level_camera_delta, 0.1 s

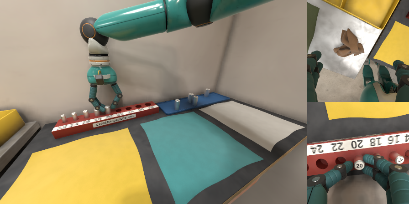R -173 179 347, -3 100 -1, -93 -3 -37, 16, tips 0 -17 145, 12 17 147, -12 15 146. L -384 -66 -33, 1 100 0, 70 0 72, 126, tips 0 75 145, 12 -74 147, -12 -74 147. Base. Head -46 25. Camera 1077, 0 42 91, 100 0 0

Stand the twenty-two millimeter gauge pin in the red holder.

R500492500500500500508t500493501i500508500m500507500 L500500500 B500500500
